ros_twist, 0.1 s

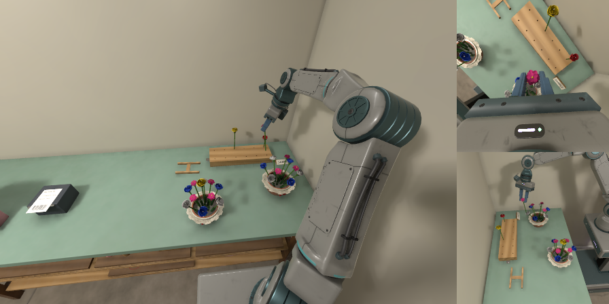R 641 -81 302, 19 26 -95, 82 -57 1, 26. Base. Camera 7 142 736, 74 -7 -67, -10 -100 0

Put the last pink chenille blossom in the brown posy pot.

twist: {linear: {x: -0.171, y: -0.055, z: -0.129}, angular: {x: -0.17, y: 0.12, z: 0.16}}
gripper: {position: 0.020}
cmd_vel: {linear: {x: 0.000, y: 0.000}, angular: {z: 0.00}}
